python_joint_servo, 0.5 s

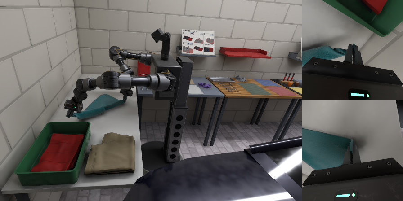R joints 100 7 -126 138 -64 -28 148, 360 -133 836, 20 2 -98, -90 39 -18, 3. L joints 101 23 -123 72 -43 -2 69, 746 232 910, 49 -8 -87, 84 29 45, 4. Torso joints 707. Base. Camera 346 1347 1626, -14 -87 -46, -99 12 7
right.servo_j([1.748, 0.117, -2.204, 2.410, -1.110, -0.493, 2.586])
right.gripper.move(0.003)
left.servo_j([1.754, 0.396, -2.141, 1.251, -0.751, -0.044, 1.206])
left.gripper.move(0.004)
torso.move(0.707)
base.move(0.000, 0.000, 0.000)

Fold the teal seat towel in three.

right.servo_j([1.745, 0.125, -2.204, 2.414, -1.107, -0.504, 2.581])
right.gripper.move(0.043)
left.servo_j([1.754, 0.394, -2.140, 1.249, -0.752, -0.043, 1.206])
left.gripper.move(0.042)
base.move(0.000, 0.000, 0.001)
